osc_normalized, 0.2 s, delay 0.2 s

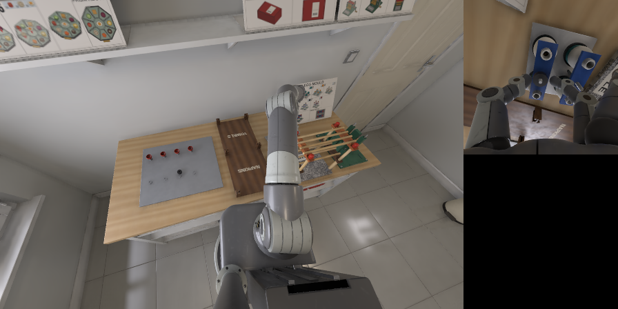R 732 -263 106, 1 0 -100, -87 -49 -1, 34, tips 0 -30 176, 30 126 156, 0 28 178, -30 126 156. Base. Head -5 57. Camera 9 151 923, 54 -4 -84, -8 -100 0

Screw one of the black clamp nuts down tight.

[0.000, 0.000, 0.000, 0.000, 0.000, 0.000, 0.51, 0.000, 0.000, 0.000, 0.000, 0.000, 0.000, 0.000, 0.000, 0.000, 0.000, 0.000, 0.000, 0.000, 0.000, 0.000, 0.000, 0.000]
